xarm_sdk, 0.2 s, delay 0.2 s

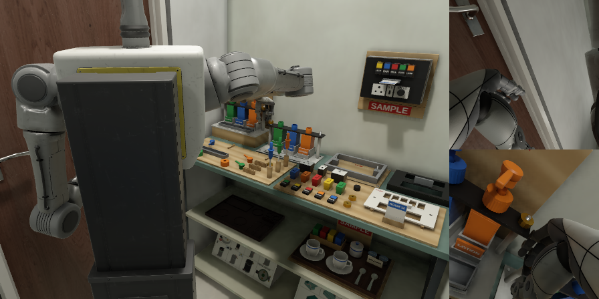R 770 -442 149, 0 0 -100, 62 -78 0, 38, tips 14 22 134, 26 82 136, 6 70 132, -11 44 71. L 205 320 440, -28 34 90, 0 -94 35, 104, tips 9 10 133, 25 -112 135, 6 -113 135, -11 -113 131. Base. Camera -701 -160 612, 92 -5 -39, -6 -100 0
right.set_servo_cartesian([770.4, -442.5, 148.5, 179.9, 0.2, 38.6])
right.set_gripper_position(314)
right.move_thumb(13.8, 21.5, 134.1)
right.move_index(25.6, 81.7, 135.7)
right.move_middle(6.5, 70.3, 131.8)
right.move_ring(-10.7, 43.8, 71.0)
left.set_servo_cartesian([205.0, 319.8, 440.3, 21.4, 15.3, -173.9])
left.set_gripper_position(850)
left.move_thumb(8.8, 10.0, 133.1)
left.move_index(24.9, -112.4, 134.9)
left.move_middle(6.5, -112.6, 135.3)
left.move_ring(-11.4, -113.2, 131.3)
base.move(0.0, 0.0, 0.0)

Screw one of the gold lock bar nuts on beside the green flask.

right.set_servo_cartesian([772.2, -470.8, 144.4, 180.0, 0.0, 38.7])
right.set_gripper_position(382)
right.move_thumb(14.1, 21.4, 134.2)
right.move_index(25.5, 80.5, 135.7)
right.move_middle(7.5, 85.8, 136.5)
right.move_ring(-10.7, 43.8, 71.1)
left.set_servo_cartesian([204.4, 316.9, 441.3, 21.2, 15.4, -173.9])
base.move(0.2, -0.1, -0.1)
